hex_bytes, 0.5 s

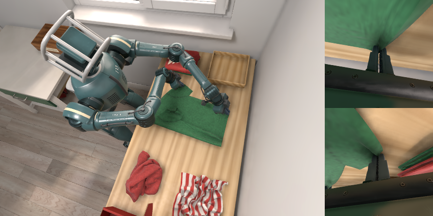R -23 1028 649, 49 86 15, -31 1 95, 2. L 230 1028 439, 48 86 -18, 37 -1 93, 5. Base. Camera 1045, -13 89 43, 99 14 0

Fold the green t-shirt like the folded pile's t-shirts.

7E873668A85E8548D0FFF7D47CC79F7D07F4815F0A800800800
